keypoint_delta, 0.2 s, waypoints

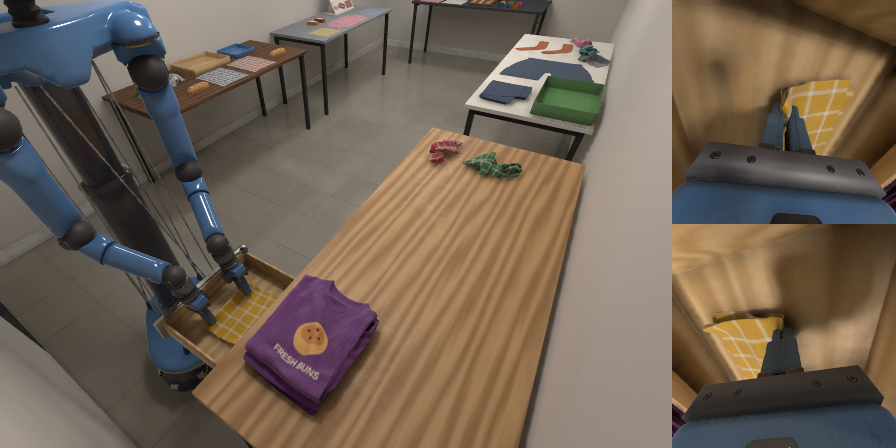R -491 1086 663, 34 93 -18, -78 38 51, 2. L -390 1086 793, 30 93 -23, 78 -38 -50, 10. Base. Camera 1798, -3 68 73, 100 4 0

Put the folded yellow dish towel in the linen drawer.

R500500500509495493490504506 L499500500510496495491505507 B500500500
